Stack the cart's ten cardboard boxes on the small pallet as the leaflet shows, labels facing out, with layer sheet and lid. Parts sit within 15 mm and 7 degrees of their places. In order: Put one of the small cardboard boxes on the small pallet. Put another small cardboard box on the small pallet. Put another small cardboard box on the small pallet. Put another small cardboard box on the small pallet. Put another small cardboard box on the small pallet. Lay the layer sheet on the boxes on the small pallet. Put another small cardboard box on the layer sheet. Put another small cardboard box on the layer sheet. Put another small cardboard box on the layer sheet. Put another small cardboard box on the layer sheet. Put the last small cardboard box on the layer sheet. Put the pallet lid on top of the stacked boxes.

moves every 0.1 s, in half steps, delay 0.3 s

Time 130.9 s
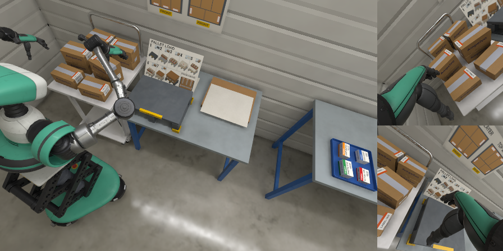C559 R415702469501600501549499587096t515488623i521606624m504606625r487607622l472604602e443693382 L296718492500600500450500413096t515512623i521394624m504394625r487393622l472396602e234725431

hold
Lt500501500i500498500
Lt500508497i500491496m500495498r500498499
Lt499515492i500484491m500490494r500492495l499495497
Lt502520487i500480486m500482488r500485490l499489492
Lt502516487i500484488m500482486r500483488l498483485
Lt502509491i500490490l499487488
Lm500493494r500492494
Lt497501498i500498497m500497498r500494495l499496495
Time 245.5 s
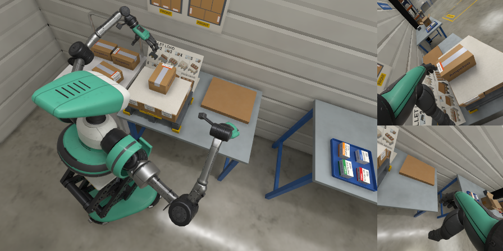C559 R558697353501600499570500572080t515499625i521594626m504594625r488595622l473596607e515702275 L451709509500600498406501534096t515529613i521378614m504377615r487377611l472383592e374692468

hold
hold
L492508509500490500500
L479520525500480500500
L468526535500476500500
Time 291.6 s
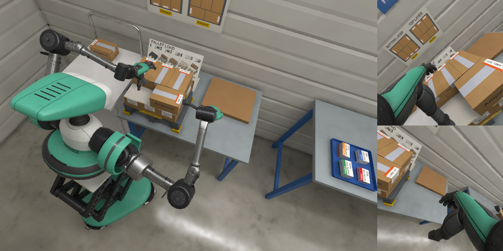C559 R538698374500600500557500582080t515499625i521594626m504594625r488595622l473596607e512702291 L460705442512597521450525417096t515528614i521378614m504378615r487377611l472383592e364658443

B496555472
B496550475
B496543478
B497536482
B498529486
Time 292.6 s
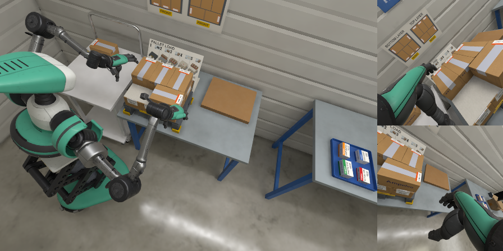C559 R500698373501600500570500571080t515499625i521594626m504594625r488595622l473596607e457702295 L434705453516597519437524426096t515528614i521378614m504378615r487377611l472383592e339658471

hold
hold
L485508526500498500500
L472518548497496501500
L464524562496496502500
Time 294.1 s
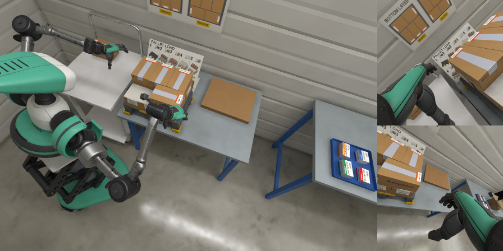C559 R500698372500600500570500571080t515499625i521594626m504594625r488595622l473596607e456702296 L412719491511598514444518419096t515528614i521378614m504378615r487377611l472383592e311672484

L446534591496492502500
L446534591496492502500
L448534592496492502500
L446534591496494502500
L446532591496494502500e480514495
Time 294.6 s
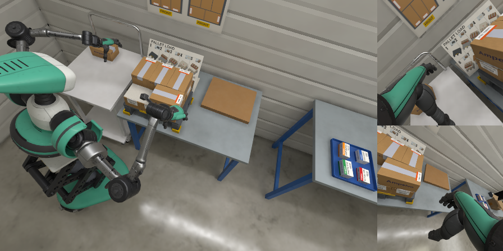C559 R500698372500600500570500571080t515499625i521594626m504594625r488595622l473596607e456702296 L398729516507599511450513414096t515528614i521378614m504378615r487377611l472383592e296682484

L446532591496492502500
L449532591497492501500
L446534591497492501500
L446534591496492502500
L446532591496492502500
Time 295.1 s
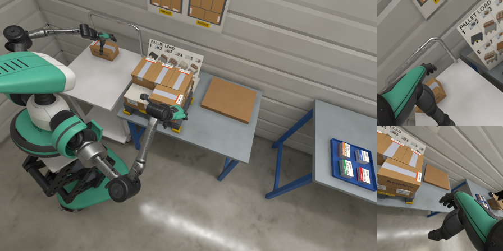C559 R500698372500600500570500571080t515499625i521594626m504594625r488595622l473596607e456702296 L383738540504600506455508411096t515528614i521378614m504378615r487377611l472383592e290688484

L449532591499492502500e523504511
L450532589499492502500
L452528586499492502500
L459524573497494501500
L467520560499496502500
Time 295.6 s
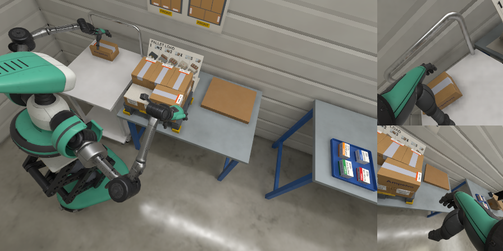C559 R500698372500600500570500571080t515499625i521594626m504594625r488595622l473596607e456702296 L369747564502600503461503408096t515528614i521378614m504378615r487377611l472383592e293691485

L471518553499496502500
L473518547499496502500
L483510529
hold
hold
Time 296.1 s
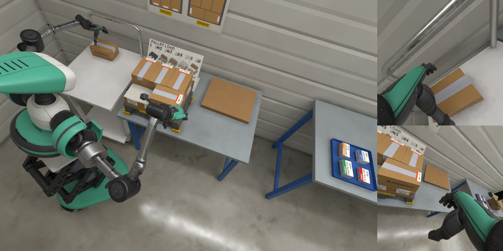C559 R500698372500600500570500571080t515499625i521594626m504594625r488595622l473596607e456702296 L359754582500600500466500406096t515528614i521378614m504378615r487377611l472383592e302695488

hold
L500522500500498500500
L500548500
L500562500e509514501
L500562500t500497501i500501501m500503502r500503502l500504503e511516502
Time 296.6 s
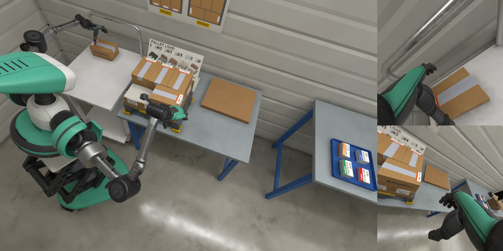C559 R500698372500600500570500571080t515499625i521594626m504594625r488595622l473596607e456702296 L357755584500600500466500406096t515528614i521378614m504378615r487377611l472383592e305697489

L501552498t500495503i500504503m500505504r500505504l500506505
L501544498t500495503i500504503m500505503l500505504
L500522500503498499500t500496502i500504503m500505503r500505503l500506504
Lt501498501i500504503m500505503r500505503l500508505
L498498499500500500500t501498501i500504503m500504503r500505503
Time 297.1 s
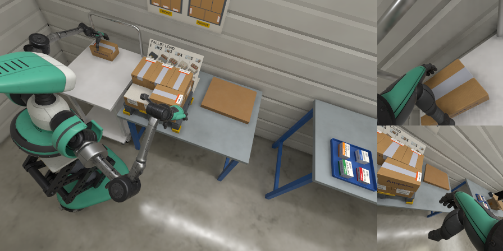C559 R500698372500600500570500571080t515499625i521594626m504594625r488595622l473596607e456702296 L357770584500600500467500406096t515525616i521381615m504381618r487381614l472390598e308702490

Lt500497502i500505503m500504503r500504503l499505503
Lt500497502i500505503m500505503r500504503l499505502
Lt500497502i501500500m500506503r500505503l500505502
Lt500497501i500503501m500502500r500502501l500493496
Lt500486504i500509503m500504500r500504501l500490495
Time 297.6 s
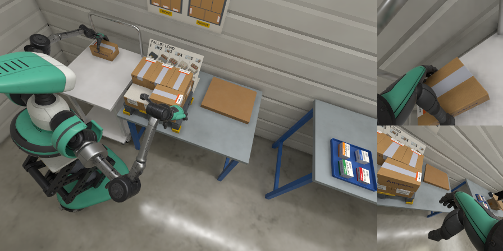C559 R500698372500600500570500571080t515499625i521594626m504594625r488595622l473596607e456702296 L357772584500600500467500405096t515520619i521386620m504387622r487387619l472401605e308703490

Lt500476505i499514504m500507500r500506502l500493496
Lt500475505i499515505m500509501
Lm500510501
L500500500i500515505r500508502
L500482500
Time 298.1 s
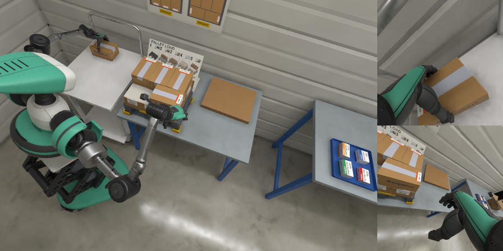C559 R500698372500600500570500571080t515499625i521594626m504594625r488595622l473596607e456702296 L357772584500600500467500406096t515515621i521388620m504388622r487388619l472395602e308703490

L499460502i500516505
L501446503t498479503r501506502
L501448498
L501466498t496480503m501511502
hold
hold
